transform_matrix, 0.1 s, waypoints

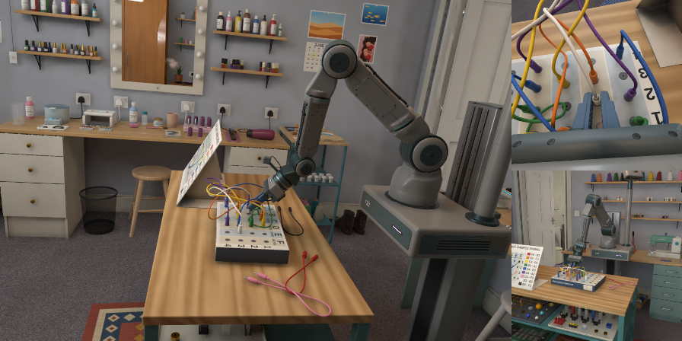R 533 -154 879, 68 -10 -73, -15 -99 0, 11. Base. Camera 774 1092 1393, -18 -94 -29, -98 16 9
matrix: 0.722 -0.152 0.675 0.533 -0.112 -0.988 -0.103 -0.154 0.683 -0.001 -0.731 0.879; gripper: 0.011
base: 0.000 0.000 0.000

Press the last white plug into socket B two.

matrix: 0.745 -0.153 0.650 0.532 -0.115 -0.988 -0.100 -0.153 0.657 0.000 -0.754 0.868; gripper: 0.001
base: 0.000 0.000 -0.001
